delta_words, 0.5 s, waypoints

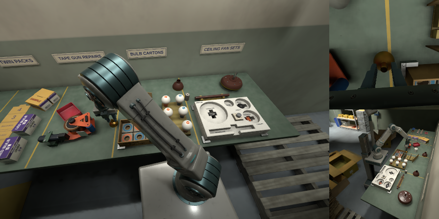R -314 624 414, -1 100 0, 99 1 14, 29. Base. Camera 669, 0 79 62, 100 0 0

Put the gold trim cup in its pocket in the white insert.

R down 8 close 6 B500500500
